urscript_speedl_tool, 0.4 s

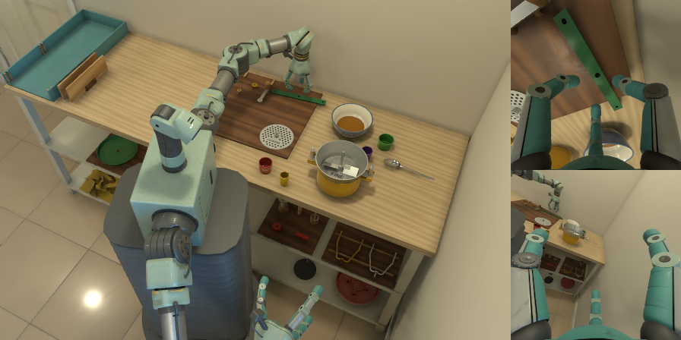R 74 1024 442, 47 10 87, 88 3 -48, 142, tips 0 -82 147, 71 41 147, -71 41 147. L 160 1340 1515, 0 100 0, 34 0 94, 56, tips 0 36 147, 31 -18 147, -31 -18 146. Base. Camera 1421, -1 78 62, 100 2 0

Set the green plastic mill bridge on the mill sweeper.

speedl(in_tool([0.000, 0.000, 0.000, 0.00, 0.00, 0.00]), a=5) # right
rq_move(0) # right
set_thumb([0.000, 0.000, 0.000]) # right
set_index([0.000, 0.000, 0.000]) # right
set_middle([0.000, 0.000, 0.000]) # right
speedl(in_tool([-0.001, -0.001, 0.107, 0.00, 0.00, 0.00]), a=5) # left
rq_move(155) # left
set_thumb([0.000, 0.000, 0.000]) # left
set_index([0.000, 0.000, 0.000]) # left
set_middle([0.000, 0.000, 0.000]) # left
set_base([0.000, 0.000, 0.000])
